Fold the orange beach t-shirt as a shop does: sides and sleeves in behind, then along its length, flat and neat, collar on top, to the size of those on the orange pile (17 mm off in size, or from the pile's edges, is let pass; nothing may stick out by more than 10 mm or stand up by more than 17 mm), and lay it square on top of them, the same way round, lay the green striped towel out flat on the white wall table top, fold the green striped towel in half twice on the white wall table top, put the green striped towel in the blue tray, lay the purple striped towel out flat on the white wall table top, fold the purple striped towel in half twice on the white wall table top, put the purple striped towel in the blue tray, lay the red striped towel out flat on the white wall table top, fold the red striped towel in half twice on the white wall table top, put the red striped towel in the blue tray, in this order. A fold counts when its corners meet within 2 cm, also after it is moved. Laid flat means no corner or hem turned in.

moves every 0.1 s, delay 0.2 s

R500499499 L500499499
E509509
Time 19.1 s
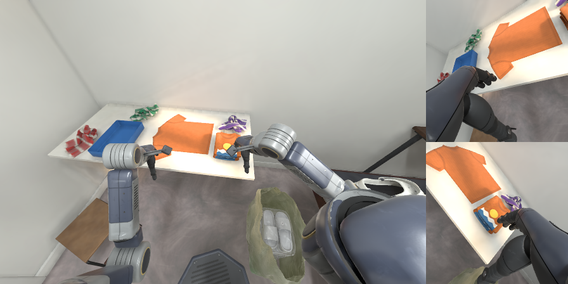C546 R529612337500600500475500597096t515488623i521606624m504606625r487607622l472604602e599603291 L441622336500600500525500403096t515512623i521394624m504394625r487393622l472396602e443628259 E486547

E529531
E549553
L499500498 E556561
E543547
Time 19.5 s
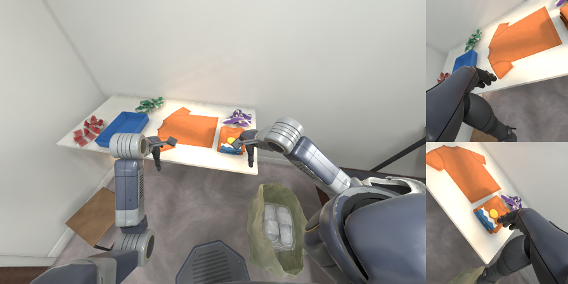C550 R536611336500600500482500598096t515488623i521606624m504606625r487607622l472604602e603601286 L448621340500600500518500402096t515512623i521394624m504394625r487393622l472396602e445627264 E490551

hold
hold
hold
hold
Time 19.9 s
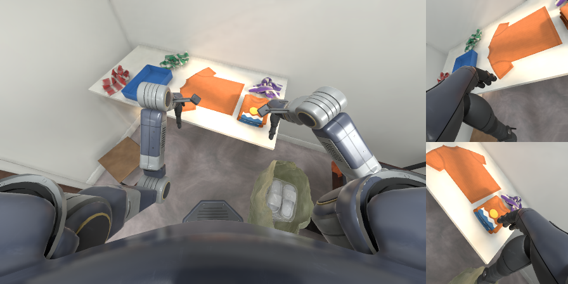C561 R553608332500600500499500600096t515488623i521606624m504606625r487607622l472604602e610598270 L467618351500600500501500400096t515512623i521394624m504394625r487393622l472396602e451624276 E500562

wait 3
B502501499
B508504496
B515507493
B521510491
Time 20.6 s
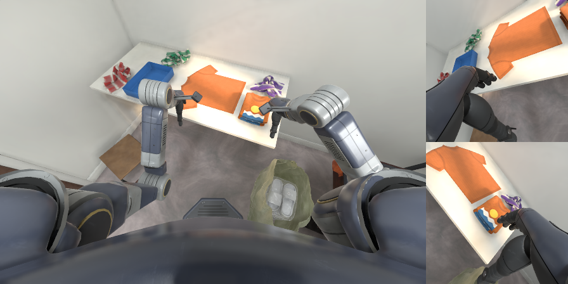C562 R554608332500600500500500600096t515488623i521606624m504606625r487607622l472604602e610598270 L468618352500600500500500400096t515512623i521394624m504394625r487393622l472396602e451624277 E500562

R497501502 B527512488
B533515485
B538518482
B542520480
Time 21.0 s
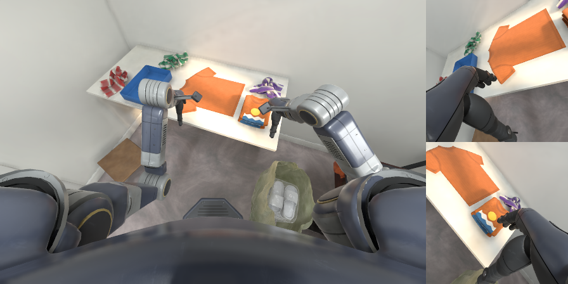C562 R554608332500600500500500600096t515488623i521606624m504606625r487607622l472604602e610598271 L468618352500600500500500400096t515512623i521394624m504394625r487393622l472396602e451624277 E500562

B547521478
B551523477
B554524475
B556525474
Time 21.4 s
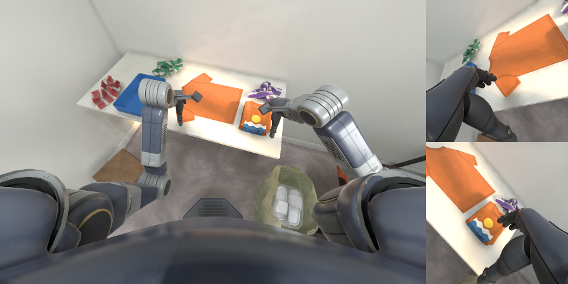C562 R554608332500600500500500600096t515488623i521606624m504606625r487607622l472604602e610598271 L468618352500600500500500400096t515512623i521394624m504394625r487393622l472396602e451624277 E500562

R499499499 B558526473
B560527473
B560527472
B559527473
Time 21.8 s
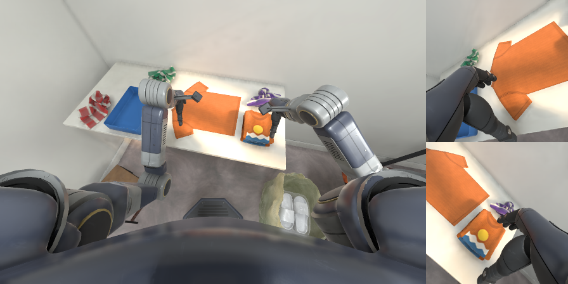C562 R554608332500600500500500600096t515488623i521606624m504606625r487607622l472604602e610598270 L468618352500600500500500400096t515512623i521394624m504394625r487393622l472396602e451624277 E500562

B558526473
B557525474
B554524475
B550523477
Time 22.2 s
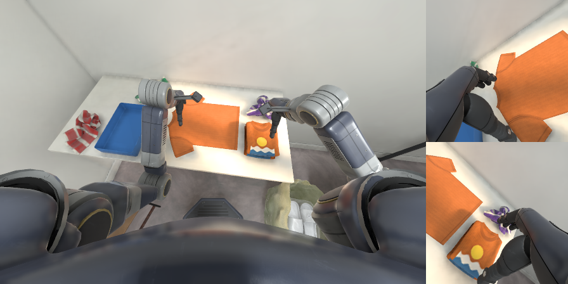C562 R554608331500600500500500600096t515488623i521606624m504606625r487607622l472604602e611598270 L468618351500600500500500400096t515512623i521394624m504394625r487393622l472396602e452624276 E500562

B547521478
B543520480
B538518483
B532515485
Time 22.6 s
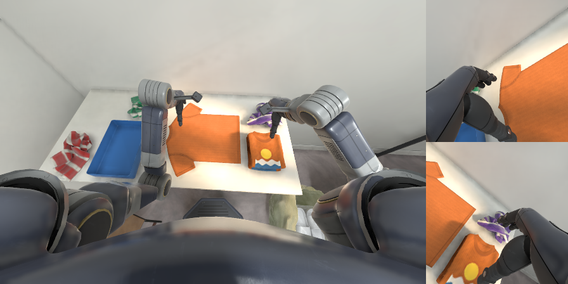C562 R554608331500600500500500600096t515488623i521606624m504606625r487607622l472604602e611598269 L468618351500600500500500400096t515512623i521394624m504394625r487393622l472396602e452624276 E500562

B526512488
B520509490
B514506493
B508504496
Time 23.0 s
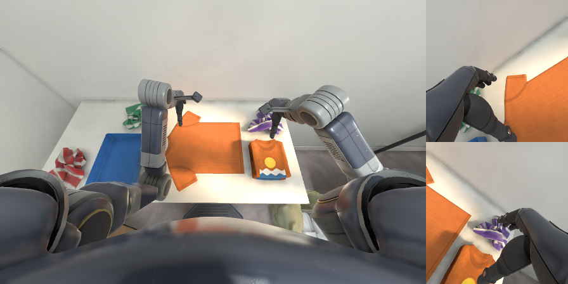C562 R554608331500600500500500600096t515488623i521606624m504606625r487607622l472604602e611598269 L468618351500600500500500400096t515512623i521394624m504394625r487393622l472396602e452624275 E500562

hold
hold
hold
hold
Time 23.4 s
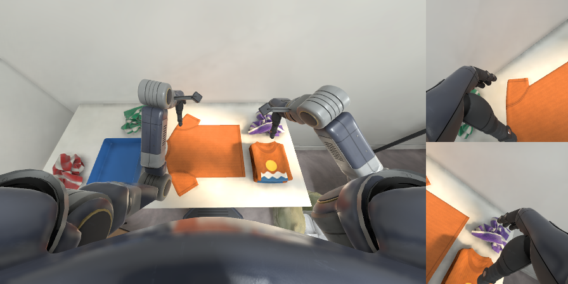C562 R554608331500600500500500600096t515488623i521606624m504606625r487607622l472604602e611598269 L468618351500600500500500400096t515512623i521394624m504394625r487393622l472396602e451624276 E500562

hold
hold
hold
hold
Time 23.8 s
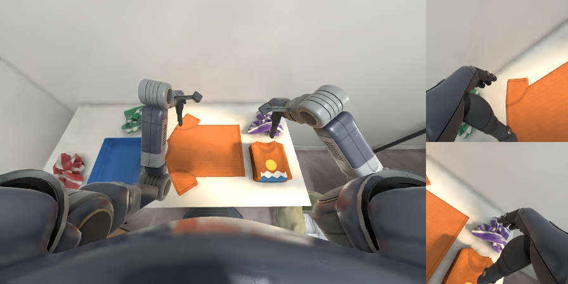C562 R554608332500600500500500600096t515488623i521606624m504606625r487607622l472604602e610598270 L468618352500600500500500400096t515512623i521394624m504394625r487393622l472396602e451624277 E500562

hold
R499501499 L499501499
R499507499e500507501 L499507499e500507501
R499514499e500515501 L499515499e500515501
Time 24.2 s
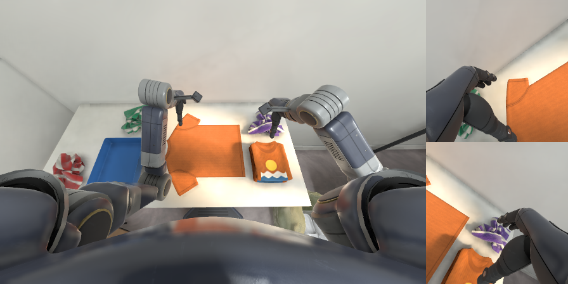C562 R554608331500600500500500600096t515488623i521606624m504606625r487607622l472604602e610598270 L468618351500600500500500400096t515512623i521394624m504394625r487393622l472396602e451624276 E500562

R499521499e500521499 L500521499e500520499
R499524499e499523497 L500524499e500521497
R500523499e499523498 L499523499e500521498
R500521498e500521500 L499521499e500521500
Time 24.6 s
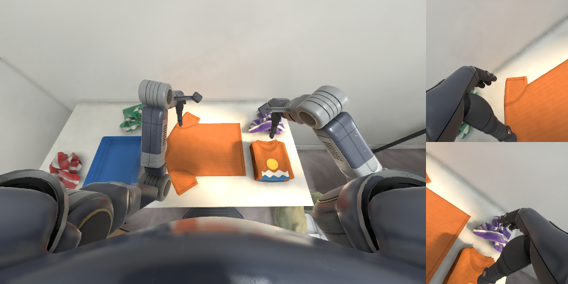C562 R554609332500600500500500600096t515488623i521606624m504606625r487607622l472604602e610599269 L468619352500600500500500400096t515512623i521394624m504394625r487393622l472396602e451624276 E500562

R499520499e500521500 L499521499e500521501
R499520499e500520501 L500520499e500520501
R499518499e500520502 L499518499e500520502
R500514499e501517505 L499514499e501519505
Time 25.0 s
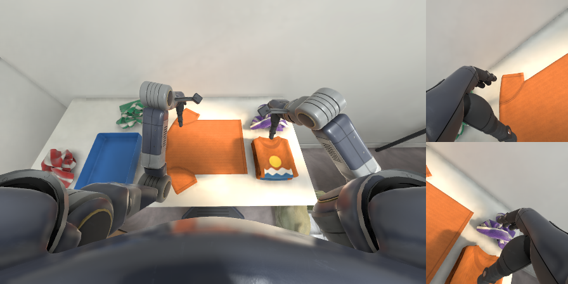C562 R554610332500600500500500600096t515488623i521606624m504606625r487607622l472604602e610599269 L468620352500600500500500400096t515512623i521394624m504394625r487393622l472396602e451624275 E500562

R499507499e501509505 L499507499e501512505
R499501499
hold
hold
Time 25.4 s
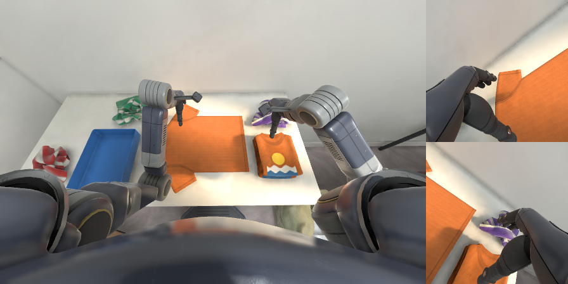C562 R554608332500600500500500600096t515488623i521606624m504606625r487607622l472604602e610598270 L468618352500600500500500400096t515512623i521394624m504394625r487393622l472396602e451624276 E500562

hold
R497500497t500502501i500498501m500498500r500498500l500498501 L499500493t500498501i500502501m500502500r500503500l500502501
R495500495t500510501i500490501m500489500r500489500l500492504 L498501487t500490501i500510501m500511500r500511500l500508504
R492501492t500511501i500489501m500488500r500488500l500492504 L498502480t500489501i500511501m500512500r500512500l500508504
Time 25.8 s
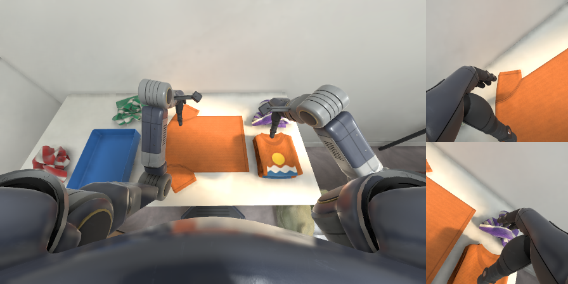C562 R554608332500600500500500600096t515488623i521606624m504606625r487607622l472604602e610598270 L468618352500600500500500400096t515512623i521394624m504394625r487393622l472396602e451624277 E500562

R490502489t500513500i500488500m500488500r500489500 L497502475t500487500i500512500m500512500r500512500
R489503488t500512500i500489500m500488500r500488500l501494503 L496504471t500488500i500511500m500512500r500512500l501506503
R489504488t500512500i500489500m500488500r500488500l501487503 L496505469t500488500i500511500m500512500r500512500l501513503
R488506488t500514500i500489500m500488500r500488500l500482502 L496506469t500486500i500511500m500512500r500512500l500518502
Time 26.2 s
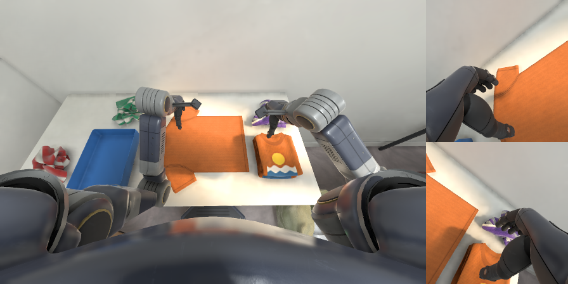C562 R551609329500600500500500600078t515500624i521593626m504594625r488594622l472596606e609599271 L467618344500600500500500400078t515500624i521407626m504406625r488406622l472404606e451626270 E500562

R489507488t500512500i500489500m500488500r500488500l500486501 L496507470t500488500i500511500m500512500r500512500l500514501
R490509489t500510500i500488500m500488500r500488500l500489500 L496508470t500490500i500512500m500512500r500512500l500511500
R490510489t500509500i500489500m500490500r500490500l500496500 L497509471t500492500i500505500m500505500r500505500l500504500
R491510489t500504500i500494500m500495500l500496500 L497510472500499500500t500498500i500505500m500504500r500504500l500503500
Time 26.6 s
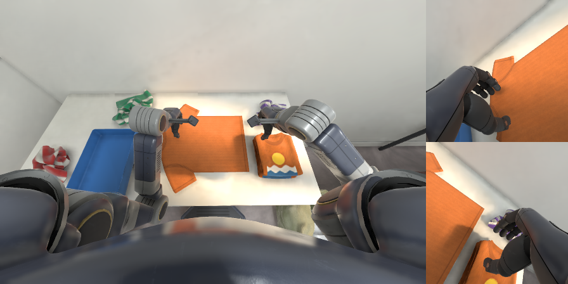C562 R546611324500600500500500600047t515517624i521578626m504578625r488578622l472578609e608601271 L466621331500600500500500400046t515483624i521422626m504422625r488422622l472422609e449629258 E500562

R491511489500499500500t500503500i500497500m500497500l500497500 L497510473t500497500
R492512489t500502499i500497499 L496511473t500493498i500506499m500503499
R492513489t501511497i500493498m500496499e500503492 L497512474t500498500i500501500m500501500
R493514490t500502500i500498500m500499500 L497512475t500501500
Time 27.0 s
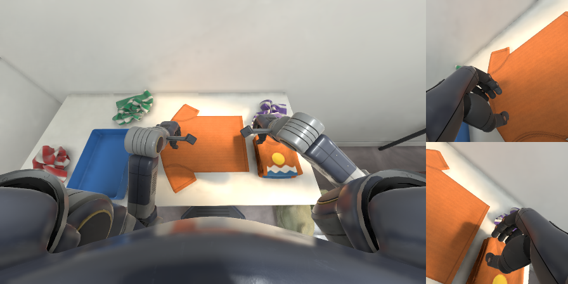C562 R543616320500600500499500600030t515524624i521568626m504568625r488568622l472572610e606604269 L464625319500600500501500400032t515477624i521430626m504430625r488430622l472427610e447629241 E500562

R494515490t501508498i500497499m500498499 L497512476
R495515490t499496501i500504501m500501500 L497512476
R495515491 L497512476
R496515491t499495502 L497512477
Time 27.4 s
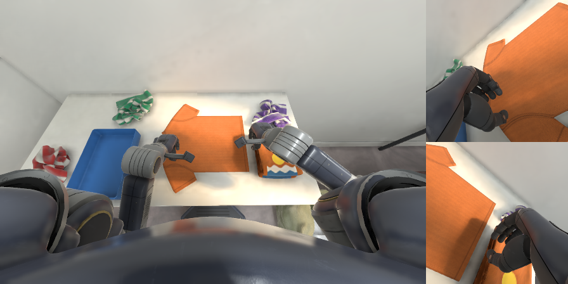C562 R540622316500600500499500600020t516530623i521564625m504566625r488568622l472570610e606606264 L463631308500600500501500400029t515475624i521431626m504431625r488430622l472428610e444625222 E500562

R497516491t500498501 L497514478
R497518491 L497515479
R498521492 L498516480
R498524493 L498518481
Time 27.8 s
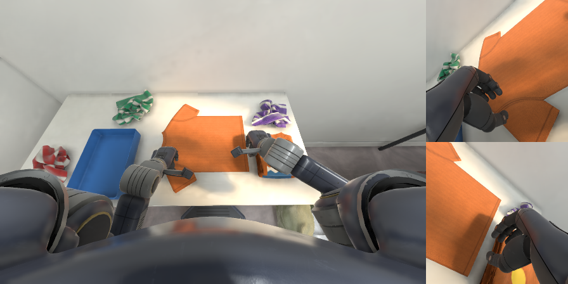C562 R538629312500600500499500600026t515527624i521567625m504567625r488568622l472570610e607606259 L462636299500600500501500400030t515476624i521431626m504431625r488430622l472428610e439614203 E500562

R498526493 L497520482
R499528492 L497521483
R499529493 L498521483
R499529494 L498520484
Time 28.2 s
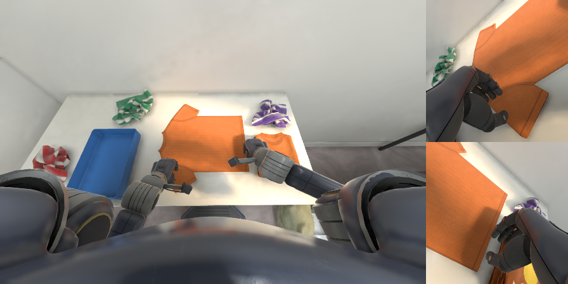C562 R537640309500600500499500600026t515526624i521567625m504567625r488568622l472570610e610604255 L461644291500600500501500400030t515476624i521431626m504431625r488430622l472428610e436601190 E500562

R499526494 L498519487
R500520496 L498515490
R500514497 L499510493
R499508498 L499505496
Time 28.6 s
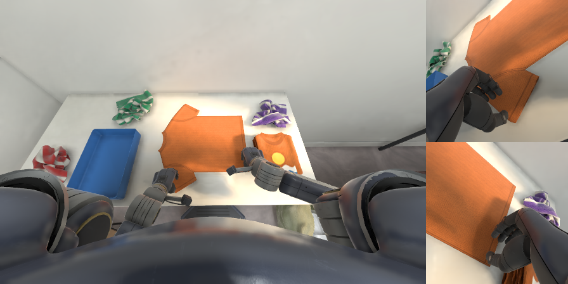C562 R537652307500600500499500600026t515526624i521567625m504567625r488568622l472570610e612602253 L460653284500600500501500400030t515476624i521431626m504431625r488430622l472428610e435591184 E500562

hold
hold
R500499500 L500500500
hold
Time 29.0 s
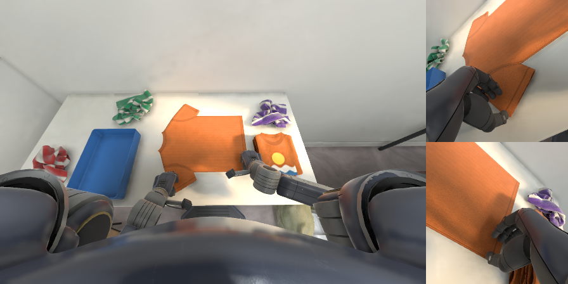C562 R537656306500600500499500600026t515526624i521567625m504567625r488568622l472570610e612602253 L460656282500600500501500400030t515476624i521431626m504431625r488430622l472428610e436589183 E500562

hold
R500501500 L499501500
R500502500 L499503500
R500504500 L500505500
R500506500 L500505500
R500507500 L499506500
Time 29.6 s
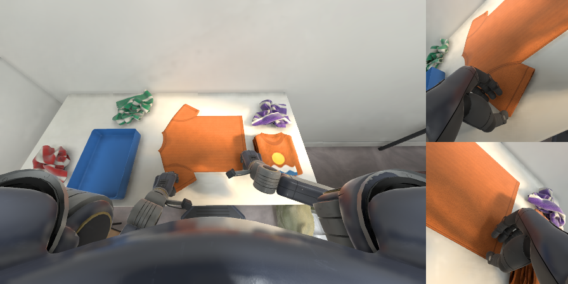C562 R537657306500600500499500600026t515526624i521567625m504567625r488568622l472570610e612602253 L460657282500600500501500400030t515476624i521431626m504431625r488430622l472428610e436589183 E500562

R500507500 L499507500
R500506500 L499507500
R500506500 L499506500
R500505499 L500505500
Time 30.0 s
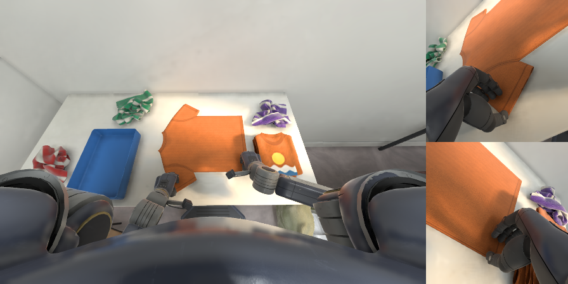C562 R537660306500600500499500600026t515526624i521567625m504567625r488568622l472570610e612602253 L460660282500600500501500400030t515476624i521431626m504431625r488430622l472428610e436590184 E500562

R500506499m500501501 L500505499
Rm500501501 Li500498500
hold
Rm500502501
Lt500499501m500498501
Rt500504500i500497500m500497500r500495500l500496500 Lt500497501i500502501m500503501r500504500l500504500
R500505500t500505500i500496500m500496500l500495500 L500504500t500496500i500503500m500504500r500505500l500505500
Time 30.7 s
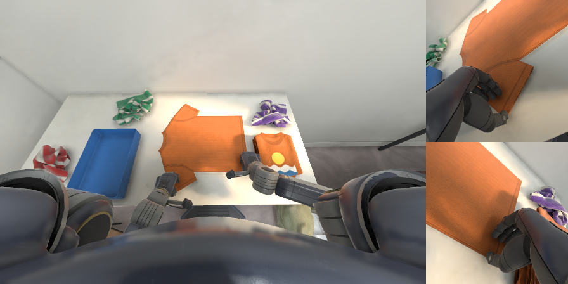C561 R537660307500600501499499600025t515526624i521567625m504567625r488568622l472570610e612602253 L460660283500600501501501400029t515476624i521432625m504431625r488430622l472428610e436591184 E500562

R500504501i500496500m500496500r500494500l500494500 L499504501t500494500i500505500m500505500r500505500l500505500
R500504502t500505500i500495500m500496500r500494500l500494500 L499504502t500493500i500506500m500505500r500505500l500506500
Rt500505500i500496500m500496500r500494500l500494500 Lm500505500r500505500l500506500
R500504501t500505500i500496500m500496500r500494500l500494500 L500504501t500494500i500505500m500505500r500505500l500506500
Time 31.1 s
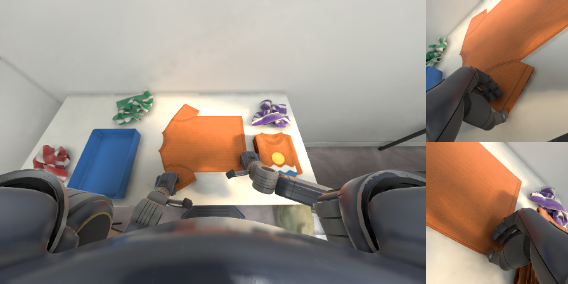C562 R537660307500600501499499600018t515530624i521563625m504563625r488562622l472564610e612602253 L460660283500600501501501400022t515473625i521435625m504436625r488436622l472433610e436591184 E500562

R501504501t500506500i500495500m500496500r500494500l500494500 L500504501t501493500i500506500m500505500r500505500l500506500
R501504502t501506499i500495500m500496500r500494500l500494500 L499504502t501493499i500506500m500505500r500505500l500506500
R501504502t501506499i500495500m500496500r500494500l501494500 L499504502t501493499i500506500m500505500r500505500l501506500
R500504502t500506500i500495500m500496501r500494500l501494500 Lt500493500i500506500m500505500r500506500l501506500
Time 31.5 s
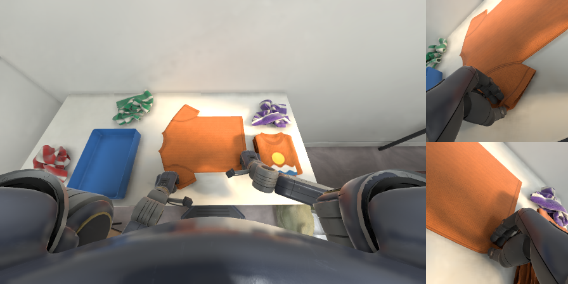C562 R537660308499600501499499600008t515535625i521558625m504558625r487554622l472556610e611602253 L460660285500600501501501400010t514466625i521442626m504442625r488442622l472441610e436593185 E500562

Ri500495500m500496500 L499504500t500495500i500506500m500505500r500506500l500506499
R501504500t500506500i500495500m500495500l500497499 L499504501t500494500i500507499m500505500r500506500l500505499
R501504501t500502499i500494499m500495500 Lm500506500r500505500
Rm500494500 Lt500495499i500504499m500501500
